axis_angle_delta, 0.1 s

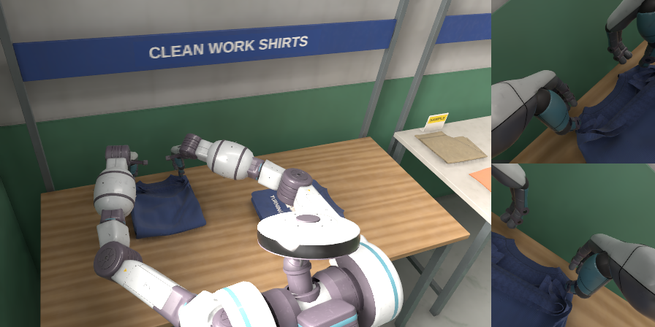R 1031 53 58, 5 -1 -100, 100 -3 5, 27, tips 22 34 153, 30 82 155, 6 82 155. L 1051 258 63, 6 -2 -100, -94 33 -6, 27, tips 22 -34 153, 30 -82 154, 6 -82 155. Base. Camera -361 484 1262, 69 -38 -62, -43 -90 8

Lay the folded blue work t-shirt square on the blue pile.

right position: 0.2 -0.1 1.8; rotation: -0.02 0.45 -0.89 1.1; gripper: 2.7; thumb: 0.0 -0.1 0.0; index: 0.0 0.0 0.0; middle: 0.0 0.0 0.0
left position: 0.2 0.1 1.8; rotation: 0.23 0.30 -0.93 1.6; gripper: 2.7; thumb: 0.0 0.0 0.0; index: 0.0 0.0 0.0; middle: 0.0 0.0 0.0
base: 0.0 0.0 0.0
